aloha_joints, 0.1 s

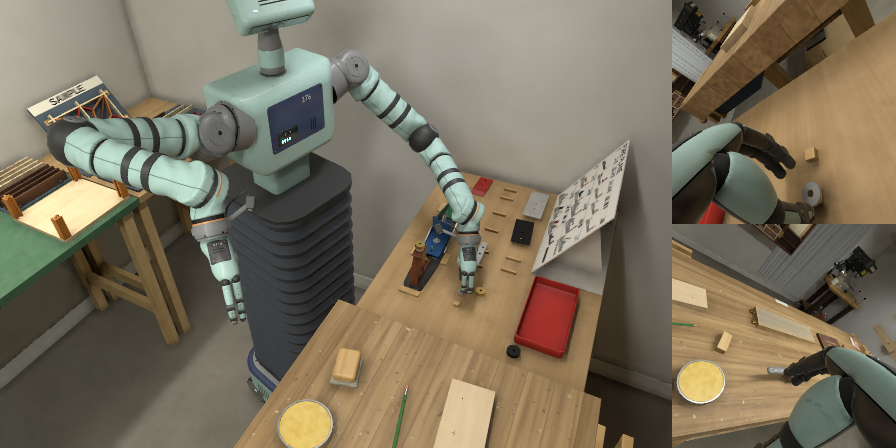R joints 30 114 -28 118 -121 73 -136, 397 -466 420, 0 0 -100, 87 -50 0, 81, tips 13 -10 103, 18 89 104, 3 90 105. L joints 36 32 -47 68 75 -48 -8, 517 157 45, 0 0 -100, -70 71 0, 34, tips 12 -16 104, 20 -62 105, 5 -63 105. Torso joints 432. Base. Camera 972 -768 1081, -55 54 -63, 72 69 -5
[0.626, 0.564, -0.821, 1.187, 1.301, -0.830, -0.138, 0.42, 0.012, -0.016, 0.104, 0.020, -0.062, 0.105, 0.005, -0.063, 0.105, 0.523, 1.988, -0.485, 2.057, -2.118, 1.274, -2.381, 1.00, 0.013, -0.010, 0.103, 0.018, 0.089, 0.104, 0.003, 0.090, 0.105, 0.432, 0.000, 0.000, 0.000]

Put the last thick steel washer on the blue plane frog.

[0.623, 0.542, -0.826, 1.138, 1.309, -0.809, -0.179, 0.43, 0.012, -0.016, 0.104, 0.020, -0.062, 0.105, 0.005, -0.063, 0.105, 0.523, 1.988, -0.484, 2.056, -2.118, 1.274, -2.381, 1.00, 0.013, -0.010, 0.103, 0.018, 0.089, 0.104, 0.003, 0.090, 0.105, 0.431, 0.000, 0.000, 0.000]
